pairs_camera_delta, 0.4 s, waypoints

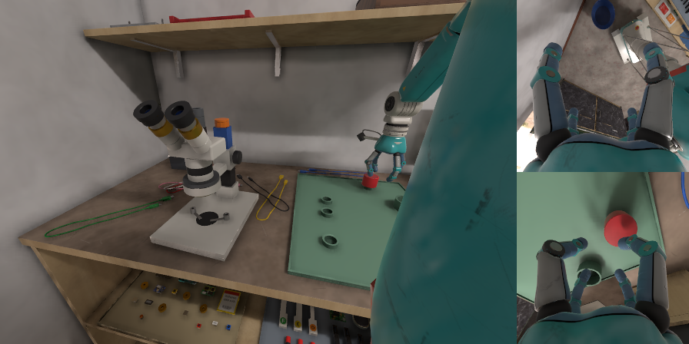R 405 4 621, -1 92 40, 100 0 2, 60, tips 0 -37 123, 36 0 123, 0 37 123, -37 0 123. L -420 -69 -198, 3 92 38, 36 -36 86, 126, tips 0 73 123, 73 0 123, 0 -73 123, -73 0 123. Base. Head -53 24. Camera 342, 0 -91 -41

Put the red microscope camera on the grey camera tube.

R: position x=-4 y=-10 z=+42 rotation rx=+0.5 ry=-0.4 rz=-0.2 grip=-1 thumb thumb_x=+0 thumb_y=+0 thumb_z=+0 index index_x=+0 index_y=+0 index_z=+0 middle middle_x=+0 middle_y=+0 middle_z=+0 ring ring_x=+0 ring_y=+0 ring_z=+0 | L: position x=+0 y=+1 z=+0 rotation rx=-0.3 ry=-0.3 rz=-0.1 | base forward=+0 left=+0 turn_left=+0.0
